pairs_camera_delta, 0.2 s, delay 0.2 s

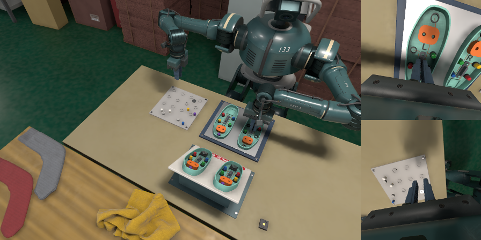R -11 -212 1182, 1 63 78, 50 -68 54, 15. L 320 33 1079, 1 63 78, -87 -37 31, 5. Base. Camera 897, -1 -63 -77

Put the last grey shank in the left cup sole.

L: position x=+0 y=+4 z=+5 rotation rx=+0.0 ry=+0.0 rz=+0.0 grip=-4 | base forward=+0 left=+0 turn_left=+0.0
